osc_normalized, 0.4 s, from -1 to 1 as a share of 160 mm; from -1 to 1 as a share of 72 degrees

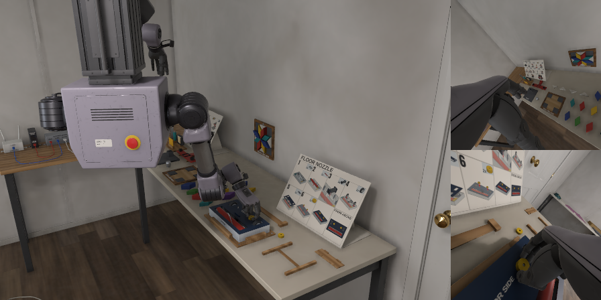R 375 -431 66, -1 -1 -100, -70 -71 1, 22, tips 13 28 124, 22 65 125, 5 64 125, -12 43 56, -28 40 51. L 643 -31 668, 0 0 -100, -100 0 0, 96, tips 15 12 123, 26 -105 124, 5 -106 125, -16 -106 122, -40 -102 103. Base. Camera -1198 -352 967, 94 2 -35, 1 -100 -2

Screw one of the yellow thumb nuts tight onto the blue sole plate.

[-0.005, -0.001, 0.001, -0.003, -0.002, -0.004, 0.44, -0.006, -0.025, 0.002, 0.001, 0.024, 0.001, 0.000, 0.020, 0.001, 0.000, 0.000, 0.000, 0.000, 0.000, 0.000, 0.000, 0.000, 0.000, 0.000, 0.000, 0.000, -1.00, 0.000, 0.000, 0.000, 0.000, 0.000, 0.000, 0.000, 0.000, 0.000, 0.000, 0.000, 0.000, 0.000, 0.000, 0.000, 0.000, 0.000, 0.000]
